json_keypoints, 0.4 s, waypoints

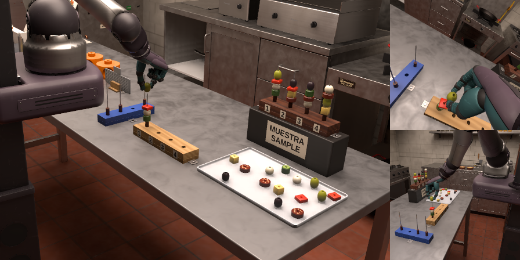R 387 139 169, -2 21 -98, 99 11 0, 8, tips 15 30 124, 16 61 126, 7 45 63, -10 43 56, -22 42 51. Base. Camera -319 -1090 657, 54 74 -41, 82 -57 5
{"arm": {"points": [390.2, 114.4, 286.8, 373.5, 137.7, 169.5, 401.0, 140.6, 169.4], "thumb": [15.1, 30.2, 124.3], "index": [15.6, 61.1, 125.6], "middle": [6.8, 44.7, 63.0], "ring": [-10.0, 43.3, 55.7], "little": [-22.0, 42.0, 50.6]}, "base": [0.0, 0.0, 0.000]}

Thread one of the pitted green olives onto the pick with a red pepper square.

{"arm": {"points": [390.9, 113.7, 280.4, 378.0, 137.6, 163.1, 397.9, 139.7, 163.1], "thumb": [16.0, 38.0, 122.4], "index": [17.1, 53.5, 123.2], "middle": [6.8, 44.2, 63.7], "ring": [-10.3, 42.6, 56.0], "little": [-21.6, 42.0, 50.5]}, "base": [-0.1, 0.1, 0.000]}
